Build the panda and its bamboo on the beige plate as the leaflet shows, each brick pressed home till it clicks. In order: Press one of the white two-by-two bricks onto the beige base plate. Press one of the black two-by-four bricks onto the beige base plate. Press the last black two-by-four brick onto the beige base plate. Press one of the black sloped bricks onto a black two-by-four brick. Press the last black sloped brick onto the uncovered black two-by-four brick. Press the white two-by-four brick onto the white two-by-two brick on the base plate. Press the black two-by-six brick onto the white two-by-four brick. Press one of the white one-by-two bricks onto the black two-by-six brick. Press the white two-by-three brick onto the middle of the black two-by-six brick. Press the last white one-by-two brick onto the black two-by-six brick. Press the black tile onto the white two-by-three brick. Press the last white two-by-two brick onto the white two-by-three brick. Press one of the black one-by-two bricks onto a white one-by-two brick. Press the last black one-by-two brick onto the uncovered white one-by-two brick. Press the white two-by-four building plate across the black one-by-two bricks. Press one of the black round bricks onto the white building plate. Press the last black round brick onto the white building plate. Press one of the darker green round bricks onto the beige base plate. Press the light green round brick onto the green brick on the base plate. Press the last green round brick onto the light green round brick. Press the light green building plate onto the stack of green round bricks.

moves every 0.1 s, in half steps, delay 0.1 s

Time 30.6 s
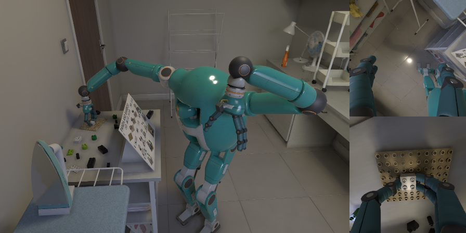C530 R353716606499600505523495597026t500480644i512522646m488522646e416621621 L539622422483597484432500574126t500575645i512426647m488426647e616598440

R500504500t500516494i500487496m500487496
R500502500t500506498i500495499m500495499
Rt500499500i500501500m500501500
Rt500498500i500502500m500502500
R500502500t500497500i500503500m500503500
hold
R500498500
R500490500
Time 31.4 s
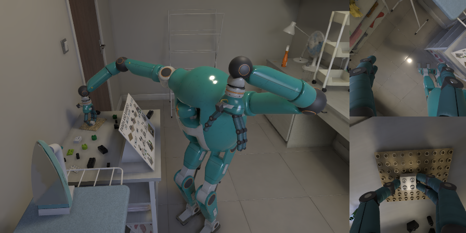C530 R353716606499600505522495597033t500476644i512526646m488526646e416621621 L539622422483597484432500574126t500575645i512426647m488426647e616598440

R500466498t500498500
R504446490t500497501
R514444457500498500500t500497501i500501500m500501500
R525456421500496500500
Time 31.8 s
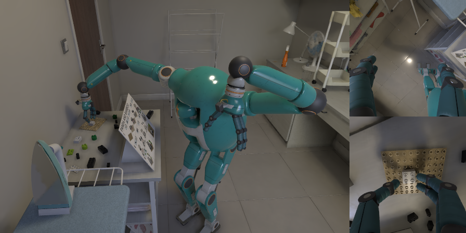C530 R355706602499600505522495597036t500473645i512526646m488526646e418616624 L539622423483597484432500574126t500575645i512426647m488426647e616598440

R532478397500492500500
R533496388500492498500t500499500e485500467
R535506386498490498500e480504459
R535506386498490498500e480506457
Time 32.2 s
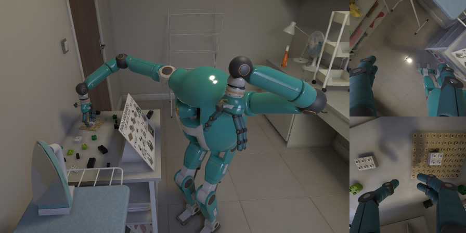C530 R361704579499600504516496599038t500472645i512527646m488527646e415615618 L539622422483597484432500574126t500575645i512426647m488426647e616598440

R537508388498490498500
R535506386498488500500
R535508388498488500500
R535506386498488500500
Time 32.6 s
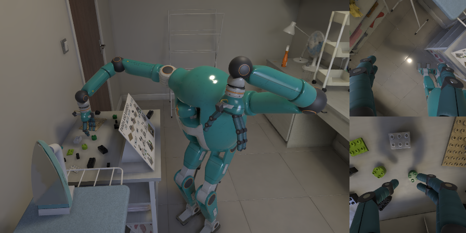C530 R368705558499600503509497600038t500472645i512527646m488527646e412618610 L539622422483597484432500574126t500575645i512426647m488426647e616598440

R535506388498488498500
R535506388498488498500e485514423
R535506388496488500500e489510420
R535506388496490500500
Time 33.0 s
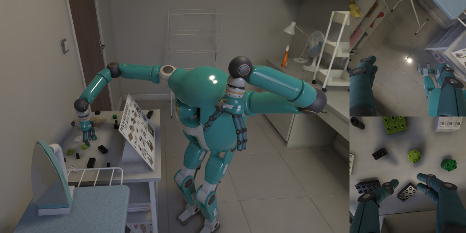C530 R376707530500600501499499600038t500472645i512527646m488527646e407622591 L539622422483597484432500574126t500575645i512426647m488426647e616598440

R533506390498492500500
R532506397498494500500
R525504421498494500500
R518504447
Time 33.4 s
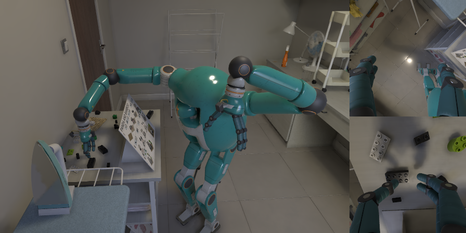C530 R382708510500600500494500600038t500472645i512527646m488527646e407625577 L539622422483597484432500574126t500575645i512426647m488426647e616598440

R509502472
R503500488
R502500496
hold
